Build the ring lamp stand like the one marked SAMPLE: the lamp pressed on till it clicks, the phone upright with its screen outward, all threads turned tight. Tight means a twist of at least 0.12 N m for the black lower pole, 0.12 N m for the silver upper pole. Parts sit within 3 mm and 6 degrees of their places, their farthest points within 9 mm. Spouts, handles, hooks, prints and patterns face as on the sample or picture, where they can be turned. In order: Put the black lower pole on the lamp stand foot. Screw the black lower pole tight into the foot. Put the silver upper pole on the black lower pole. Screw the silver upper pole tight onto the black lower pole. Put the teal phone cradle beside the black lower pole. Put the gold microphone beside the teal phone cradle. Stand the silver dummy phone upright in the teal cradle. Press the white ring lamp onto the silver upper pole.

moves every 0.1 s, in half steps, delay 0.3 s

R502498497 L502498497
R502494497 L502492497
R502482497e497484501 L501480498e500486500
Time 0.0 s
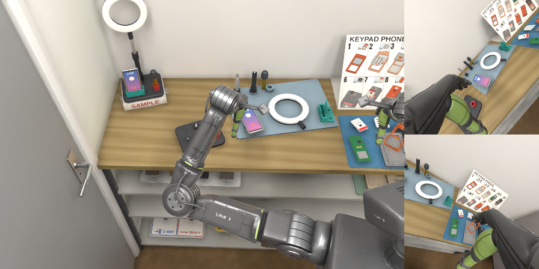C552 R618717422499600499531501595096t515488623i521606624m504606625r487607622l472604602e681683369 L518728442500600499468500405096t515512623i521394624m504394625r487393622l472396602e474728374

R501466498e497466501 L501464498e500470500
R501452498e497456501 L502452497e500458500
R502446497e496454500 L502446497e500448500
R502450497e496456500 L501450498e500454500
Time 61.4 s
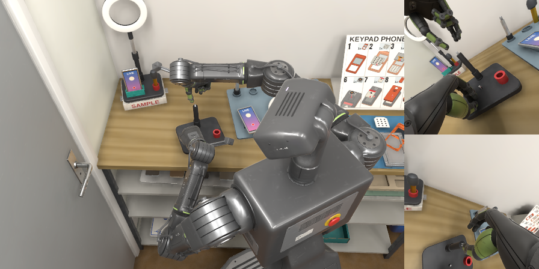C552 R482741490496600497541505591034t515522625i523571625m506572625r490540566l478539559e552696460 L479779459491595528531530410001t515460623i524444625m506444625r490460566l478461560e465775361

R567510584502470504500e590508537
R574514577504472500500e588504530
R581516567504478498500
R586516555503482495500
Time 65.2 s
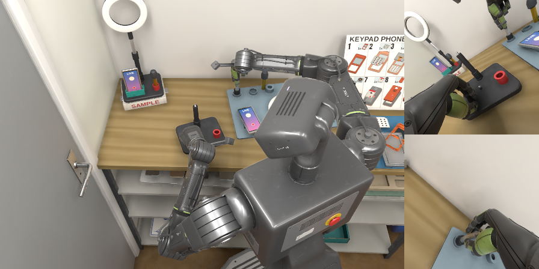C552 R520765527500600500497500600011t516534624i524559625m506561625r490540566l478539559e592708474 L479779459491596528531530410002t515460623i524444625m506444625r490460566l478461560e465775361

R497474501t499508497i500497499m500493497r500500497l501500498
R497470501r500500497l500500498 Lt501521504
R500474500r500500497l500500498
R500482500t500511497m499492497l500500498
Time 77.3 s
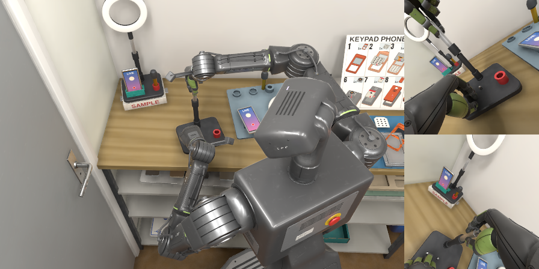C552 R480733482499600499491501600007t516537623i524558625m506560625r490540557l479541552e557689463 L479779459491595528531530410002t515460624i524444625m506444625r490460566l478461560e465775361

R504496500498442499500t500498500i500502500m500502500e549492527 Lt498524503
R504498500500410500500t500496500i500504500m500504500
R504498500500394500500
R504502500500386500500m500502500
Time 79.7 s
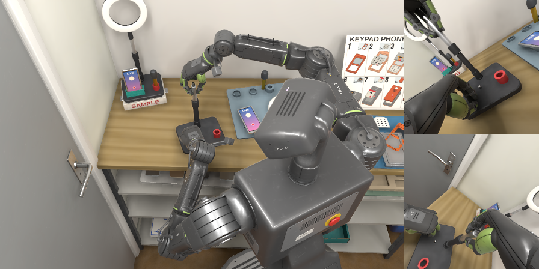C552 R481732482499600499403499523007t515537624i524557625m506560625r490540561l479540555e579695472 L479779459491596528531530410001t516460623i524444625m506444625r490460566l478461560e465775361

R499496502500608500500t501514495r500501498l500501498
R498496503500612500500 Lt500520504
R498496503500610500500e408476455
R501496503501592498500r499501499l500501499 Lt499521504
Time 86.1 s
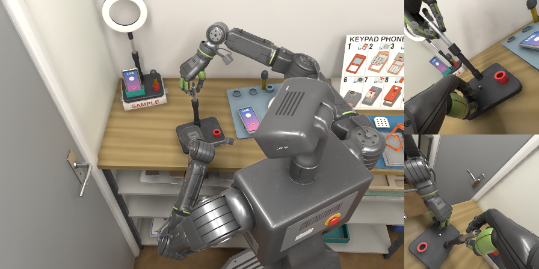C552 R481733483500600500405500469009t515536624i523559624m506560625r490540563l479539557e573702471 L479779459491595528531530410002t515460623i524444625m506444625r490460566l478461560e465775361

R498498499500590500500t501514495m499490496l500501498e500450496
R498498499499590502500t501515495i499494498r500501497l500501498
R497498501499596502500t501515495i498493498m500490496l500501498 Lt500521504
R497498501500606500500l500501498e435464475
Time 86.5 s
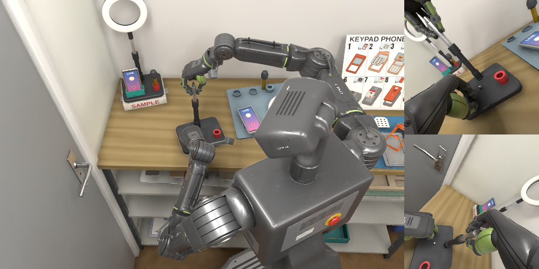C552 R481733482500600499407500536008t515536624i524558624m506560625r490540560l479539554e578695472 L479779459491595528531530410002t515460623i524444625m506444625r490460566l478461560e465775361

R497498501500610500500t501513496i499494498m500491496r499501498
R498496503500612500500t501511496i499495498m499492497l500501499
R498496503500598500500t501510497i499496499m499493497r500501499e412490455
R499496502500576500500t501512496r500502499 Lt499521504
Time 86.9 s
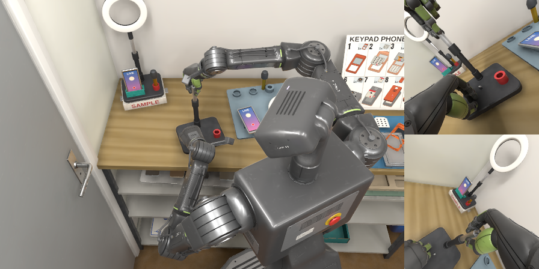C552 R480733482499600500454500589008t515536624i523558625m506560625r490541557l478541552e566688467 L479779459491595528531530410002t515460623i524444625m506444625r490460566l478461560e465775361

R502496501500548500500t501513495i499495498m500492496
Rt501514495
hold
Lt499520504
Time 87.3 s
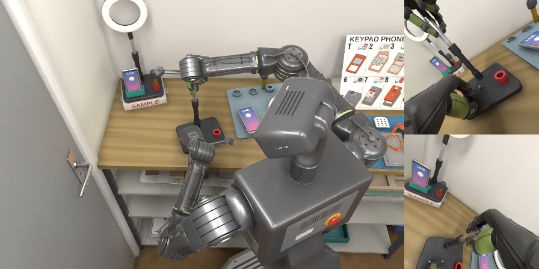C552 R480733482499600500518500598008t515536624i523558625m506559625r490542556l478542551e552688459 L479779459491595528531530410002t516460623i524444625m506444625r490460566l478461560e465775361

Rt501515495i499494498
R502496501500486500500t500507498i500497499m500496498
R502498501500464500500t500499500i500501500m500501500
R502498501499434502500t500497500i500502500m500502500
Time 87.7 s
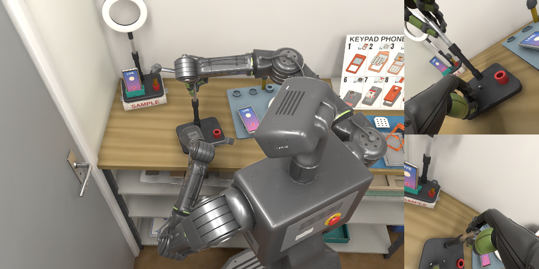C552 R480733482500600500522500598008t515536624i523558625m506559625r490543556l478542551e551688459 L479779459491595528531530410002t516460623i524444625m506444625r490460566l478461560e465775361

R503498499499408502500t500496500i500504500m500504500e583500542
R504500500500394500500t500496500i500505500m500504500
R504502500500388500500i500503500
R502502501500392500500t500497500i500502500m500502500r500499502l500499501e568528527
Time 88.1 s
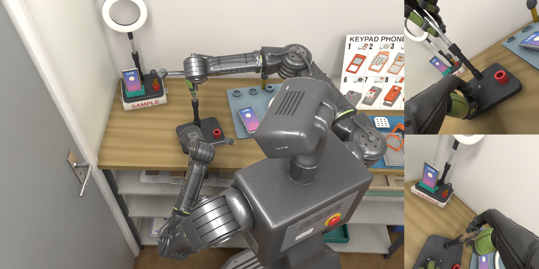C552 R480733482499600500477500597013t515533624i523560625m506562625r490543556l478542551e563688465 L479779459491595528531530410001t516460623i524444625m506444625r490460566l478461560e465775361

R502502501500400500500i500501501r500498506l501498505e551518516
R502500501500406500500i500502501r500498505l500498504
R501502503497410501500r500498504l501498504
R501502503497410501500t500502500i500497500m500497500r500499506l500499505
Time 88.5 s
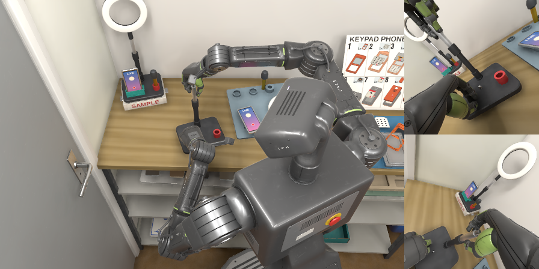C552 R480732482500600500415500552020t515529624i524564625m506565626r490542558l478541552e578692471 L479779459491596528531530410001t515460623i524444625m506444625r490460566l478461560e465775361

R501502503500410500500t500504501i500494500m500495500l501500504
R499502502503408499500m500495500
R499502502500412500500t500504500i500496500m500495500e426520478
R499502502500426500500t500502499i500498499m500499499
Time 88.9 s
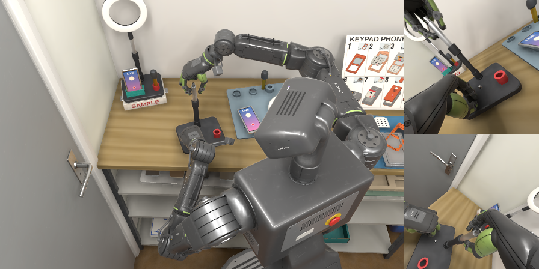C552 R481732482499600499401499489017t515530624i524562626m506563626r490540565l478539559e576700471 L479779459491596528531530410001t515460623i524444625m506444625r490460566l478461560e465775361

R501502503500454500500t501507497i499496498m500497498r500500498l500500499
R502500501501502498500t501509497i499495498m500496498r500500497l500500497
R502498501503546499500t501511497m500496498l501500497
R502498501502576501500m500496498r500500497
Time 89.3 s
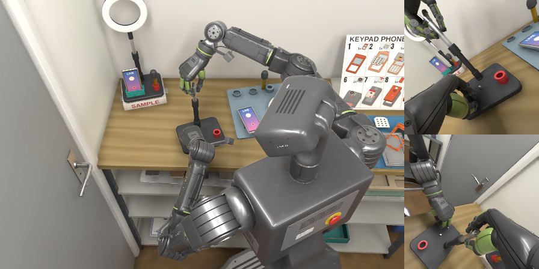C552 R480733483499600498419498441010t515534624i524558625m506560625r490540566l479539559e562702467 L479779459491596528531530410001t515460623i524444625m506444625r490460566l478461560e465774360

R503498499499590502500t501511497i499495499m500495498r500500497l501501498
R501498498499594502500t501512496i499493498m500493497l500500498e560478515
R498498499499592502500t501513495i499492497m500492497r500500497l500500498
R498498499500590500500t501514495i498491497m500491496r500500497l500500498e513452499
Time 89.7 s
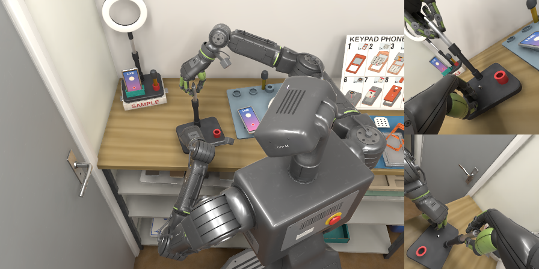C552 R481733482500600499401499485008t515536624i524558625m506560625r490540562l479539556e574703471 L479779459491596528531530410001t515460623i524444625m506444625r490460566l478461560e465774360

R498498499500590500500i498492497l500501498
R497498501499590502500r500501497l500501498e473454487
R497498501499598502500l500501498
R497498501498608499500
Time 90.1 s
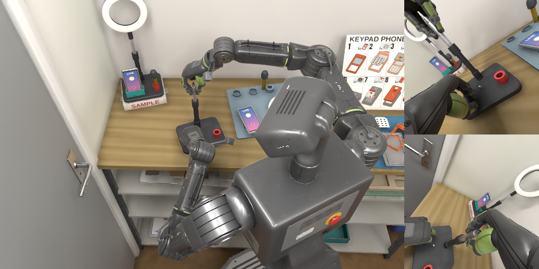C552 R480733482499600500413500549007t515536624i524558625m506560625r490540559l479540553e578694471 L479779459491596528531530410001t515460623i524444625m506444625r490460566l478461560e465775360

R496498502498612499500t502513496i499493498m499492497r499501499l500501499
R496496502500610500500t502515494i499492497m499491496e408484455
R499496502502590501500r500502499
R499496502500562500500t502512496i499495498m500494497
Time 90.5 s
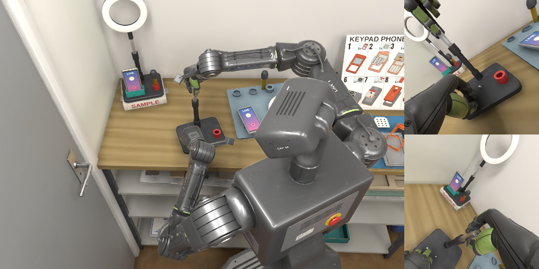C552 R480733482499600499472501596007t515536624i524557625m506559625r490541557l478541551e564688466 L479779459491596528531530410001t515460623i524444625m506444625r490460566l478461560e465775361

R502498501500512500500t501504499i499499499m500498499r501500500
R502498501500464500500t500499500i500502500m500501500r500499501
R502498501500424500500t500497500i500503500m500503500e568492535
R503498499498400499500t499495500i500505500m500505500
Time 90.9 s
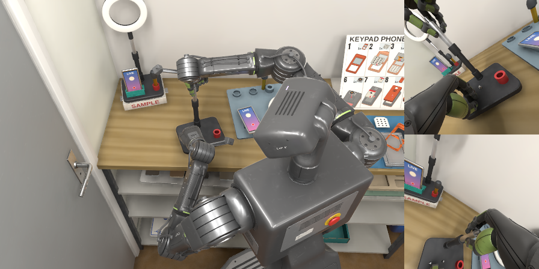C552 R480733482499600500515500599008t515536624i524557625m506560625r490542556l478542551e553687460 L479779459491595528531530410001t516460623i524444625m506444625r490460566l478461560e465775361

R506500499498390499500t500494500i500506500m500506500r500498503l501498502
R504502500499388502500m500503500r500499506l501497503
R503502502499394502500t500498500l500498505
R502502501500402500500r500500503
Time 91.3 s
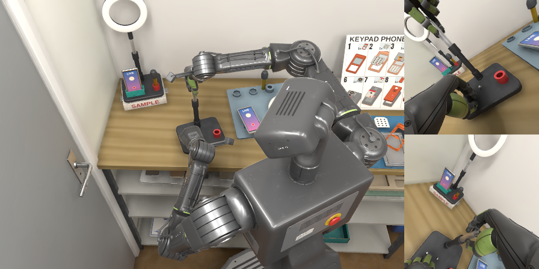C552 R480733482500600499451500587018t515531624i524562625m506564625r490541557l478541551e569688468 L479779459491595528531530410001t515460623i524444625m506444625r490460566l478461560e465775361

R501502503500408500500r500500502 Lt499521504
R501500503499410502500r500500502l501500502
R501500503500410500500t500504500i500497500m500496500r500500503l501500503
R501502503500410500500
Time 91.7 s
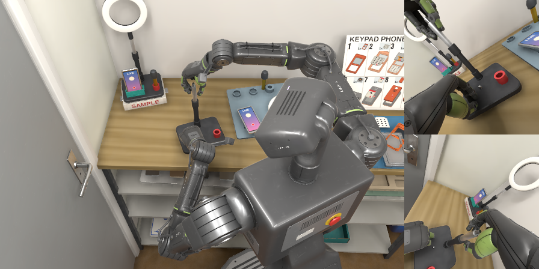C552 R481733482500600499405500531022t515528624i524565625m506565625r490540563l478539556e579696472 L479779459491595528531530410001t515460623i524444625m506444625r490460566l478461560e465775361

R499502502500408500500i500497500m500496500l500500502
R499502502500416500500t500503500i500496500m500496500
R499500502502432501500m500501500 Lt500521504
R499500502502474501500t500503500i500497500e476486489
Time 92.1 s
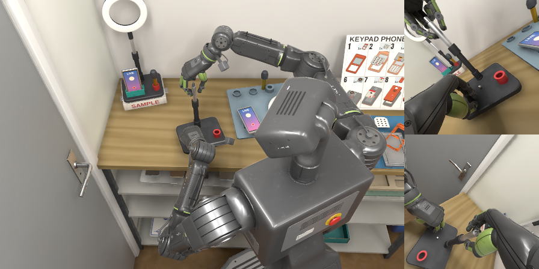C552 R481733483499600499406499466015t515532624i524562625m506562625r491540566l479539559e571702470 L480779459491596528531530410001t515460623i524444625m506444625r490460566l478461560e465775361

R500500500501522498500t500501500i499501500m500499500
R503498502501560498500t501507498i499498499m500495499r500501499l500500499 Lt499521504
R503500499500582500500t501511496i499496498m500492497r500500497l501500497e579486525
R501500498501590503500t501507498i499497499m500495498
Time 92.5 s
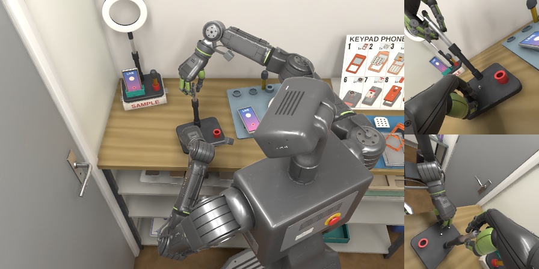C552 R480733482500600499415499447012t515533624i524559625m506562625r491540566l479539559e565701468 L479779459491596528531530410001t516460623i524444625m506444625r490460566l478461560e465775360

R498498499501590503500t501508498i499496499m500495498r500500497
R498498499499590502500t501509497i499495499m500494498r500500497l500500497
R498498499499590502500t501511496i499494498m500493497
R498498499499588502500t501513496m500492497r499500497e483482494
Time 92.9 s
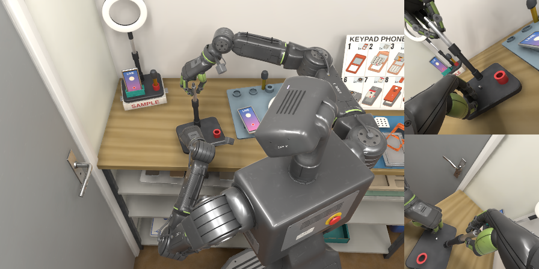C552 R481733482499600500400500507009t515536623i523559625m506560625r491540563l479539557e578696472 L479779459491596528531530410001t515460623i524444625m506444625r490460566l478461560e465774360

R497498501500594500500t502513495i499493497m499491496r499500497l500501498
R497498501498602499500l500501498
R496498502500610500500i499494498r500501498
R496496502500612500500m500492496r500501498l500501498
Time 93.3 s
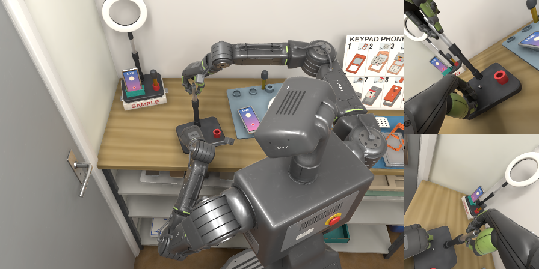C552 R480733482499600499426500567008t515536623i523558625m506560625r490540559l479539554e576691470 L479779459491595528531530410001t515460623i524444625m506444625r490460566l478461560e465775361

R496496502500604500500t501512496m500492497
R499496502500582500500t501514495i499493498r500501499l500501499
R500496500500556500500r500502499l500501499e450494467
R502496501500528500500t501515495m500491496
